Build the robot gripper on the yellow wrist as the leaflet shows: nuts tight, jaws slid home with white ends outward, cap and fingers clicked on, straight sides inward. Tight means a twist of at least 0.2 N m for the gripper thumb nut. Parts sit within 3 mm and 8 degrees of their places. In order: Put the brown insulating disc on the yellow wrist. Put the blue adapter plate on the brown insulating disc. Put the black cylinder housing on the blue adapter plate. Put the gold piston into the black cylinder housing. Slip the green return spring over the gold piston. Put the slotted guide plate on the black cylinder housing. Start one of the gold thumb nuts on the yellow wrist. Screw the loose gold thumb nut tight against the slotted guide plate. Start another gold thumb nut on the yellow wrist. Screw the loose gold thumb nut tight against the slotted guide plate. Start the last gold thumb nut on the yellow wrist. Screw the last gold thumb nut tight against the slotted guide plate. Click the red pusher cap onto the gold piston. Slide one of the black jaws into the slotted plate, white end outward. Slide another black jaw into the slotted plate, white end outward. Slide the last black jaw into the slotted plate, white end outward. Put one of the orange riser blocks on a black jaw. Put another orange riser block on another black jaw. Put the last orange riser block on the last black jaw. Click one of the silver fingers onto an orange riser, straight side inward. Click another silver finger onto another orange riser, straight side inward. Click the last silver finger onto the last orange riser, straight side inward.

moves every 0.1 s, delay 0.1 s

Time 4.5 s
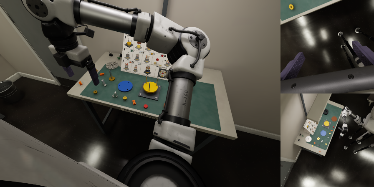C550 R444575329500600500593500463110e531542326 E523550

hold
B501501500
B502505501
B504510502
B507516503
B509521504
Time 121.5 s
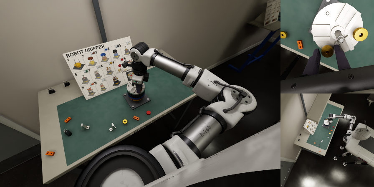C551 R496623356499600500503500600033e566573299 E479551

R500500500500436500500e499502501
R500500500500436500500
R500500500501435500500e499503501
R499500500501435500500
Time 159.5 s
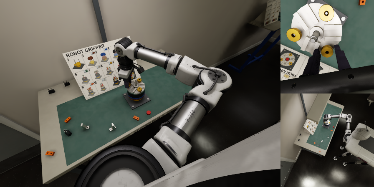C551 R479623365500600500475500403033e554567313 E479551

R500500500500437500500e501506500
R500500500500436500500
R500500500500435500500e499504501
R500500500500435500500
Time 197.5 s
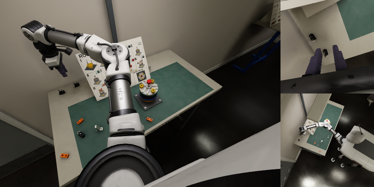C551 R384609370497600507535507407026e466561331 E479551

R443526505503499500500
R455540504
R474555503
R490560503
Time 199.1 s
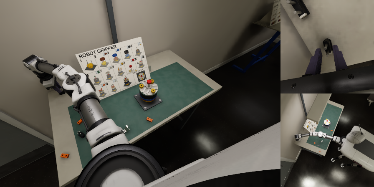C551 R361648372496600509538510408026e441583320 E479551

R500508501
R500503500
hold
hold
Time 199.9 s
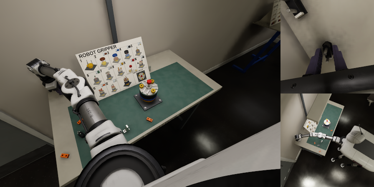C551 R361651373496600509538510408014e439584319 E479551

R501500500
hold
hold
hold
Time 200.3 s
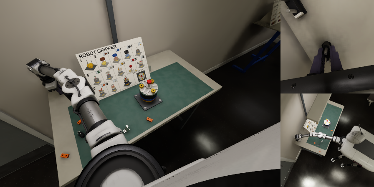C551 R361651373496600509538510408013e440584319 E479551

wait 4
R501487500
R500472500
R500452500
R503441499e509469507
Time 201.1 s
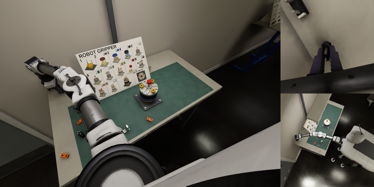C551 R361644373496599509538510408013e441579321 E479551

R517441497500498500500e529465517
R534450493499495500500
R553469490499493499500
R562481488498492499500
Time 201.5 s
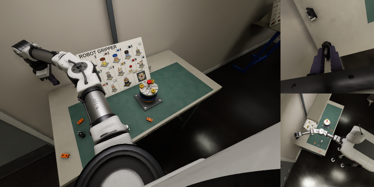C551 R370623371495599510542511410013e459567330 E479551

R566492486498491498500e576489518
R567493485498490498500e573490511
R567493485498490498500e570492505
R568492486497490498500e567494500
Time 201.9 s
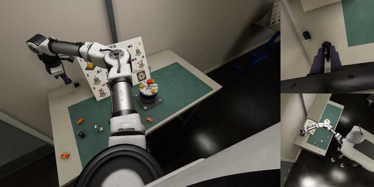C551 R397618366496600508554509416013e489563336 E479551

R568493486497490498500e565495495
R567493486498490499500e566497490
R567493485498490499500e565497485
R568492486498491499500e564497480
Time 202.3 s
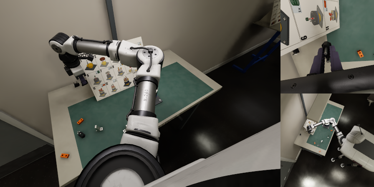C551 R424616361497600506565507424013e516562333 E479551

R568492486498491499500e561498476
R567492486498490499500e559500472
R567493486498490499500e556502468
R567493486498490499500e554503464
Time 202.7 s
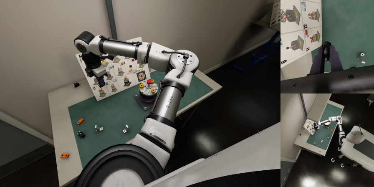C551 R451612356498600504575504433013e540561322 E479551

R568492486498490499500e550504461
R568492486498490499500e548504457
R568493486498490499500
R566496486498491499500
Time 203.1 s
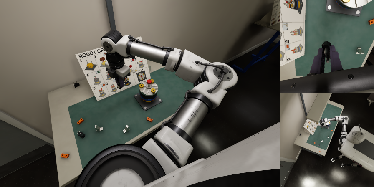C551 R478610351499600502583502444013e560563305 E479551

R558510488498492499500
R548526490498493499500
R528534494e515519478
R511531498500498500500e507513489
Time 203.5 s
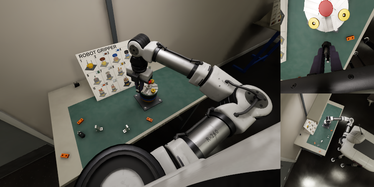C551 R500615346500600500588500453013e571571291 E479551

R501518500e502506497
R500507500e500505500
hold
hold
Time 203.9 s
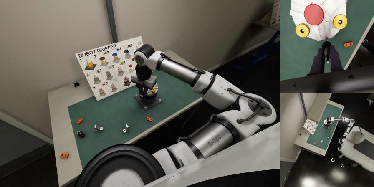C551 R501621346500600500589500454013e572572291 E479551

hold
R500501502501501501500
R500503503502501502500
R501504503
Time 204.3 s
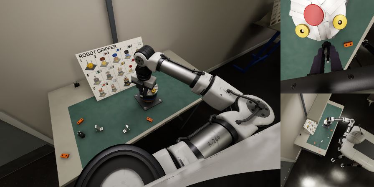C551 R501622347499600501588501453013e572574290 E479551

R501504502
R501503502
R501501502
R503501504
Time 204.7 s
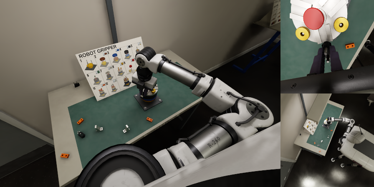C551 R501623348498600502588503453013e572574290 E479551

R504501507
R506501510
R507501513
R508501514
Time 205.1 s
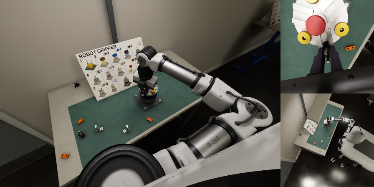C551 R503623351498600502588503453013e572575291 E479551

R508501514
R506501511
R505501507
R502501503
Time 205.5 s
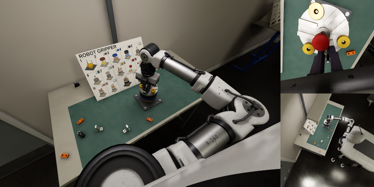C551 R505623356498600502588503453013e571575292 E479551

hold
R501501502
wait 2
R501501502501500500510
R501501502501500500509
hold
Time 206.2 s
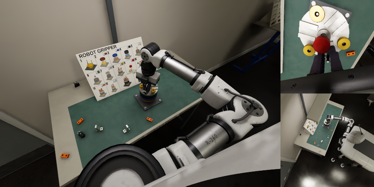C551 R506623356497600501589503454013e571575292 E479551

hold
hold
hold
R500493499
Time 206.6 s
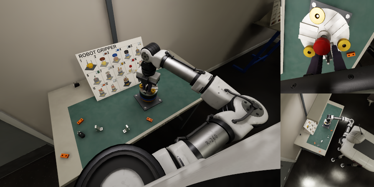C551 R506623356497600502589503454022e571575292 E479551

R500481499e500487499
R497465500e497479503
R492450500501501500500e494472506
R476455498502502500503e489473513
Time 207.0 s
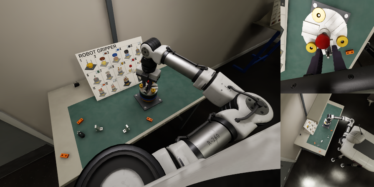C551 R505614356498600502588503454022e570568293 E479551

R455478495503504500500e483483523
R440500494503505500500e476490532
R435512493503505500500e473495535
R435515493504506500500e470497536
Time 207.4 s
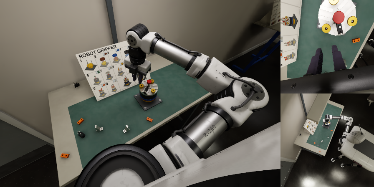C551 R487606354498600506586505449025e562562304 E479551

R435516493504506501500e465498537
R434516495504505501500e460498538
R435517499504505501500e455497537
R435516503505506501500
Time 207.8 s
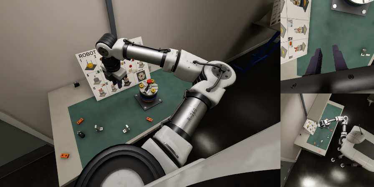C551 R461613351499599512581508443025e545561319 E479551

R436517508505506501500
R437517513505506501500
R438517519504505501500e443506526
R440517524504505502500e443506521
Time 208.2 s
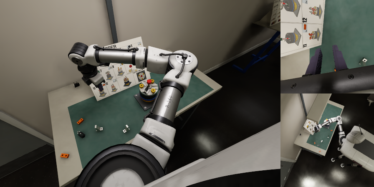C551 R435619354499598518576512436025e522563331 E479551

R442517529505505502500e442508517
R444517534505506501500e442510513
R446516538505506501500e442512509
R448516539505505501500e442514505
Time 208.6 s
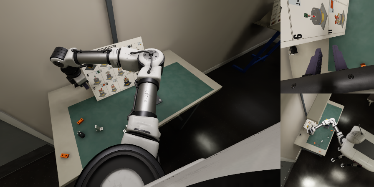C551 R411626366499597523571517431025e498566336 E479551

R448516540505505502500e440514501
R449516540505505502500e440512496
R450517539505505502500
R460519531504504501500
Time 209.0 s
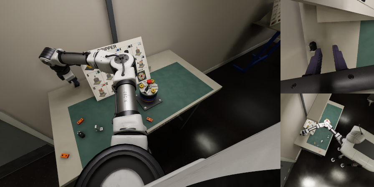C551 R390632380499596528565522427025e473572335 E479551

R476522520503502501500
R491519511
R498510505
hold
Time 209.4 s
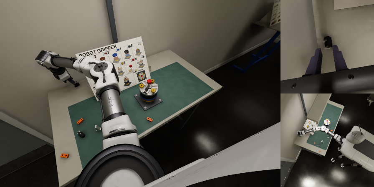C551 R380640387499595531563525426025e463577332 E479551

R501500501
hold
hold
hold
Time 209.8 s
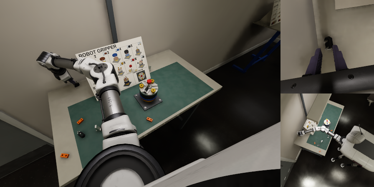C551 R380640388499595532563526426025e463577332 E479551

R500511503500501500500
R500521507500502500500
R500526508
R499522507e491510497
R500515505e493505498
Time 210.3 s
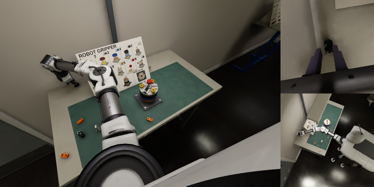C551 R380647390499595531561525425025e461582331 E479551

R500507503
R500502501
R500501500
R500500500500500500475
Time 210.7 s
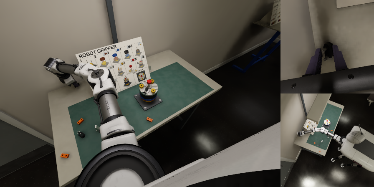C551 R380651391499595532561525425025e460583331 E479551

R500500500
hold
hold
hold
hold
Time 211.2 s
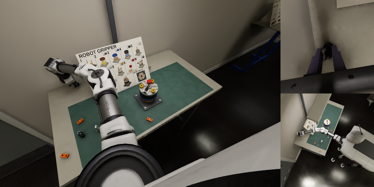C551 R380651391499595532561525425015e460583331 E479551

hold
hold
R500487500
R500472501
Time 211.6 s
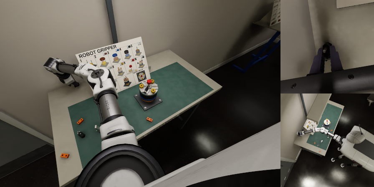C551 R380650391499595531561525425014e460582331 E479551

R500451501
R500439500e502470501
R501431498e503464500
R506434494500497499500e508464501
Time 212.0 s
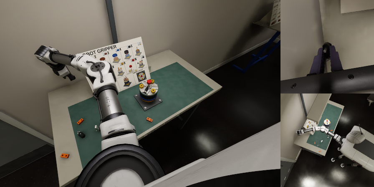C551 R380627391499595532561526425013e462571331 E479551

R520449482499489497500e532470506
R535465469497481495500e553476510
R547482459496476494500e567484510
R551491455496473494500e569489506
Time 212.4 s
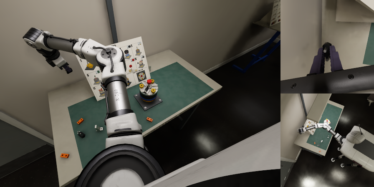C551 R392611380497595530578521441013e480561335 E479551

R554496456496471494500e570493501
R557497460496470494500e568495496
R561497466496469494500e567497491
R564497473496468494500e567500486
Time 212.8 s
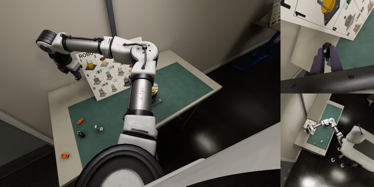C551 R415609365494597525597512477013e508558334 E479551

R567497481496468495500e567504481
R568496489497468495500e567507476
R569496495498467496500e563510472
R570496499498467496500e558512469
